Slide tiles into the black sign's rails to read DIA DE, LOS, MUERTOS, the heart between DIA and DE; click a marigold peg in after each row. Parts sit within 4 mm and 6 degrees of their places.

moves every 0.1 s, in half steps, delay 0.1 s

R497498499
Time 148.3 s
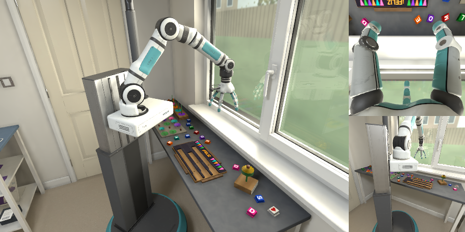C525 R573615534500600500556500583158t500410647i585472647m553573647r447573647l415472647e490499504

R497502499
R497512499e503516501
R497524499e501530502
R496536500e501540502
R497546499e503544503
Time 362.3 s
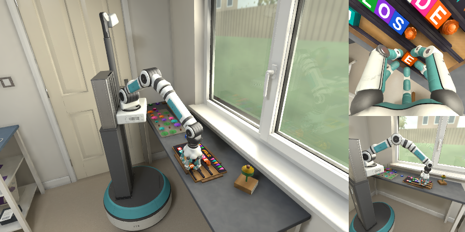C525 R513679476494598517504517402039t500473646i526491647m516523646r484523646l474492647e462562529

R464498592
R467498589
R470498581
R476498561
R484498539
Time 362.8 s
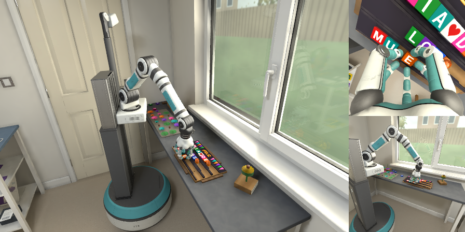C525 R505679500494598518504518402039t500473646i526491647m516523646r484523646l474492647e458547540

R492498521
R494498511
hold
hold
hold
R498488501m500499500
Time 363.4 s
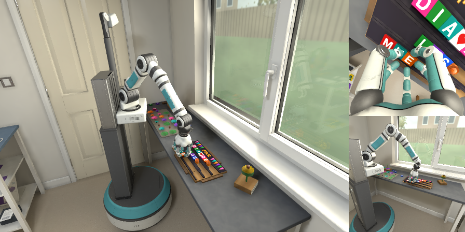C525 R503679504493598518504518402039t500473646i526491647m516523646r484523646l474492647e457544543

R500476504m500499501
R501470522497496499500
R504470544494490496500
R509480575491482495500
R512492604489476494500
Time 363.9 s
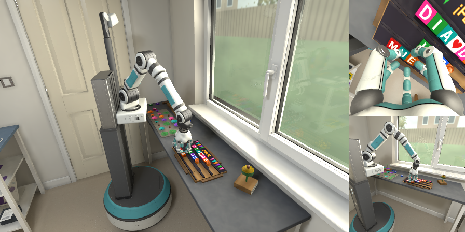C525 R504674508494599516508516402039t500473646i526491647m516522647r484523646l474492647e455539548

R514498618486472493500
R514498623484470494500
R514498623485470496500
R514498623485470496500
R516498622485468496500
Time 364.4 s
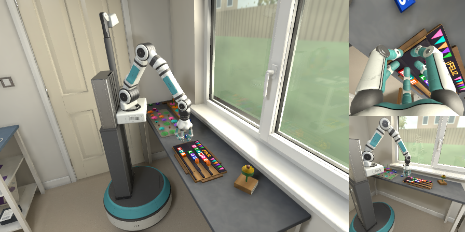C525 R508673539497600501534502406039t500473646i526491647m516522647r484523646l474492647e454530567

R516498622486468497500
R516498622487470499500
R514500623487470499500
R514500623485470500500
R513500621485472500500
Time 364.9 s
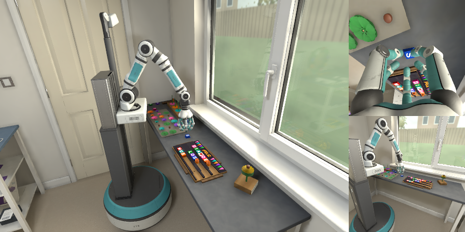C525 R513673573501599485560488421039t500473646i526491647m516522647r484523646l474492647e454528585

R515498620487474501500
R514498618488478503500
R514500607492486501500
R511500591498494501500
R507498560
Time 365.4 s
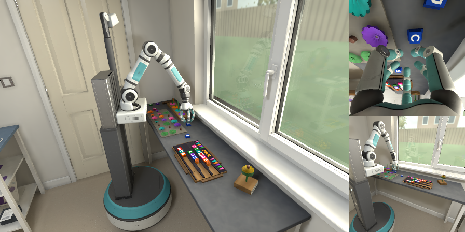C525 R518673606504596472576479438039t500473646i526491647m516522647r484523646l474492647e457531603

R504498529
R501498508
hold
R499498498500498500500
hold
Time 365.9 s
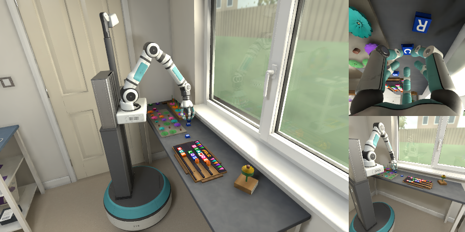C525 R519673615504596473576480439039t500473646i526491647m516522647r484523646l474492647e458533607

Ri502500499
Ri504499501
Ri505499501
Ri505498501
Ri505498501
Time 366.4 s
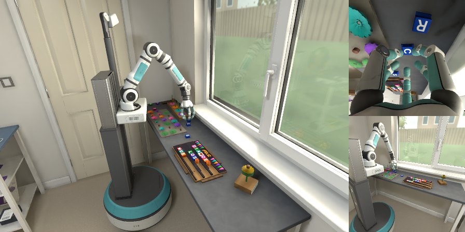C525 R519673615504596473577479439039t500473646i530490647m516522647r484523646l474492647e458533607

Ri505498501
Ri505498501
Ri505499501
Ri505499501
Ri505499501
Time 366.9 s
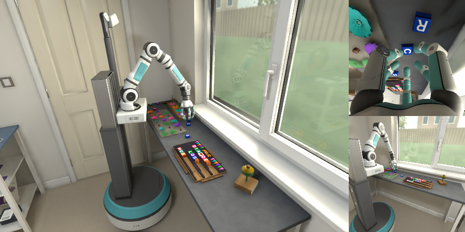C525 R519673615504596473577479439039t500473646i537488648m516522647r484523646l474492647e458533607

Ri505498501
Ri505498501
Ri505498501
Ri505498500
Ri505498500
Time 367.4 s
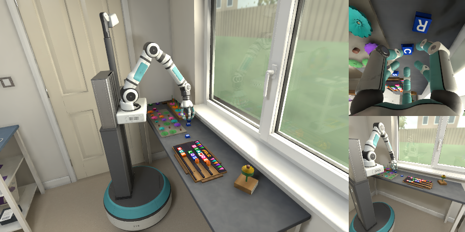C525 R519673615504596473577479439039t500473646i544486650m516522647r484523646l474492647e458533607

R498500496i505498500
R498500494i505498500
Ri505498500
Ri505499500
Ri505499500
Ri505499500
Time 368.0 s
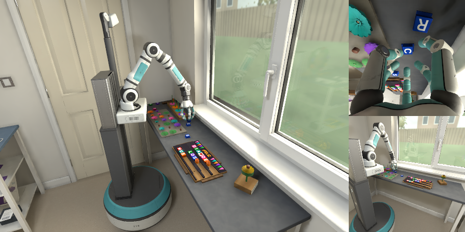C525 R519673614504596473577479439039t500473646i553483650m516522647r484523646l474492647e459533607

R501500502i505498500
R503502507i505498500
R503510507i505498500
R506522504i505498499
R504526498i505498499
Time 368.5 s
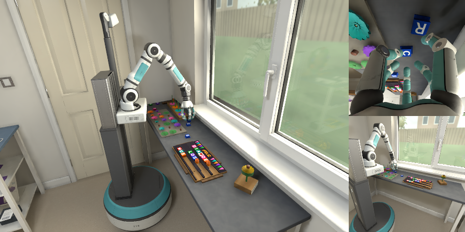C525 R520675616504596472577479439039t500473646i560480650m516522647r484523646l474492647e460534608

R500520496i505498499
R497512493
R492512491i505500499
R485510485i506500499
R475510478
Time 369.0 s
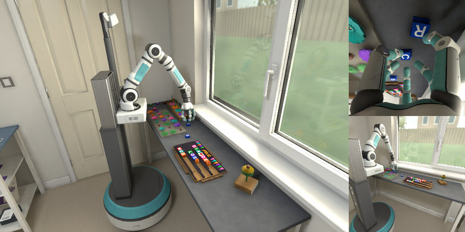C525 R520678615505597475577480439039t500473646i563481648m516522647r484523646l474492647e462535608

R472508475i503498500
R473508477i497497501
R479504483i497497501
R486498489i497497501
R492490492
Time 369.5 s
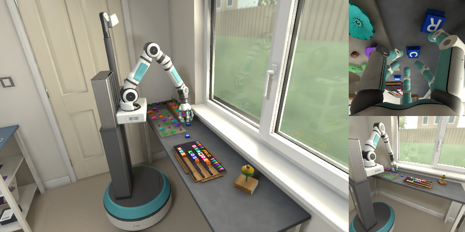C525 R516678611505597475576480439039t500473646i572481646m516522647r484523646l474492647e459533606

R496482495i497497501
R499480498
Ri498499501
hold
Ri500500501
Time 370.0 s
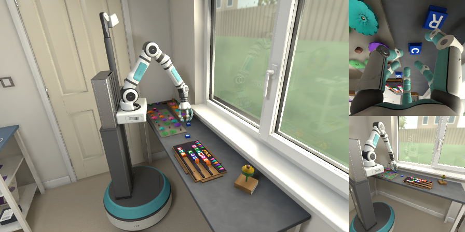C525 R515675611504596473577480439039t500473646i568477647m516522647r484523646l474492647e457532606

hold
Ri495502500
Ri495502500
Ri495502500
Ri495502500
Ri495502500
Ri495502500
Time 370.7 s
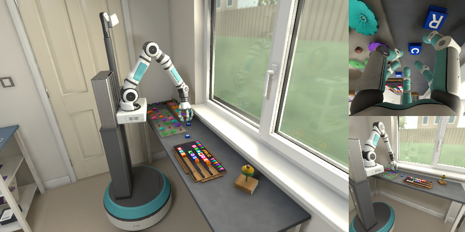C525 R515675611504596473577479439039t500473646i563480648m516522647r484523646l474492647e458532606

Ri495502500
Ri495502500
Ri496501500
Ri496501500
Ri496501500
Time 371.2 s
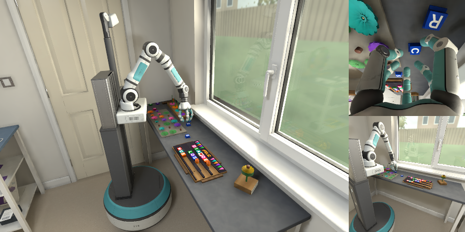C525 R515675611504596473577479439039t500473646i554482648m516522647r484523646l474492647e458532606

hold
Ri497501500
Ri505498500
Ri505498500
hold
Ri505499500
Ri505499500
Ri505499500
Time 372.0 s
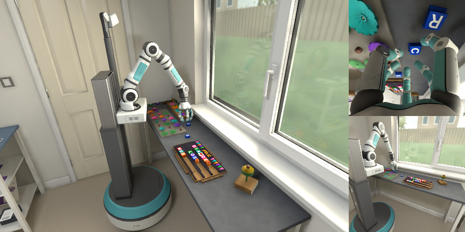C525 R515675611504596473577479439039t500473646i558481648m516522647r484523646l474492647e458532606

Ri505498499
Ri505498499
Ri504498500
hold
hold
Ri502500500
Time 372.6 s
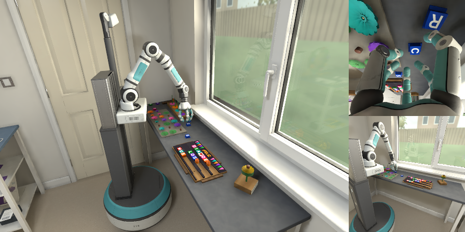C525 R515675611504596473577479439039t500473646i566479648m516522647r484523646l474492647e458532606

hold
Ri502500500
hold
hold
Ri501499500
hold
Ri501499500
Ri501500500
Ri501500500
Ri501500500
Ri501500500
Ri504499499
Ri501500500
Ri501500500
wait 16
R503498501i505498500
R508498508
R518496516i505498500
R525496522i505498500
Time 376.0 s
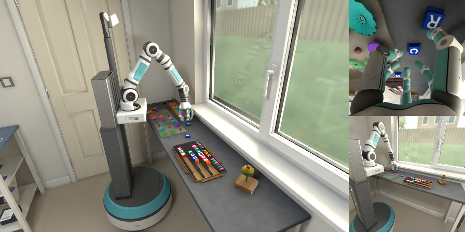C525 R516675612504596473577479439039t500473646i574476648m516522647r484523646l474492647e458532606

R521496517i505498500
R514496511i505498499
Ri506498499
Ri506498499
hold
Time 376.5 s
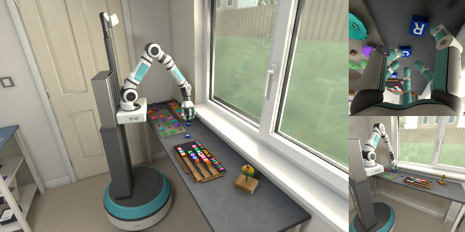C525 R521674616504596472577479439039t500473646i582473647m516522647r484523646l474492647e460534608

hold
R499504498
R499512498
R497518499
R497520499
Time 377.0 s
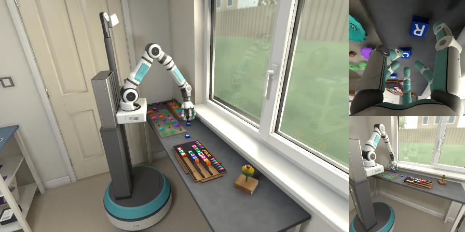C525 R521677616504596472577480439039t500473646i586472647m516522647r484523646l474492647e461535609

R497514497
R496504495
R490498491
R483498486
R479498483
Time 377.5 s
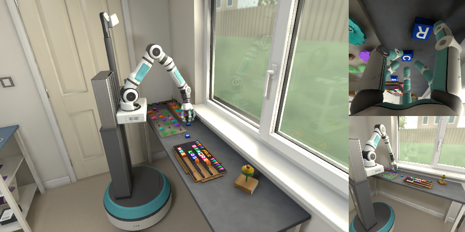C525 R519679615504596473577479439039t500473646i586472647m516522647r484523646l474492647e463536609

R479498481
R482498484
R486496489
R493492494
R497486497
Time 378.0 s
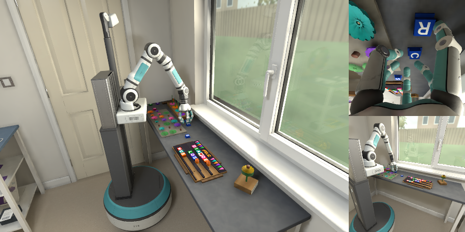C525 R515679612504596473577479439039t500473646i586472647m516522647r484523646l474492647e460534607

R497480499
R499480498
R498488496
hold
hold
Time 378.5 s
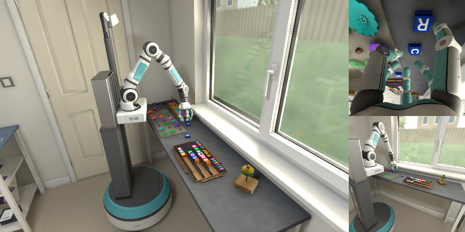C525 R515675611504596473577480439039t500473646i586472647m516522647r484523646l474492647e458532606

hold
Ri496502500
Ri480507506
Ri480507505
Ri480506504
Ri480506502
Ri480506501
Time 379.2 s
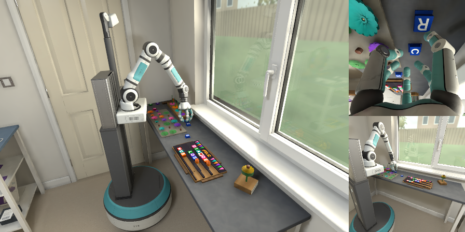C525 R515675611504596473577479439039t500473646i564479652m516522647r484523646l474492647e458532606

Ri480507499
Ri480507498
Ri481506496
Ri483505495
hold
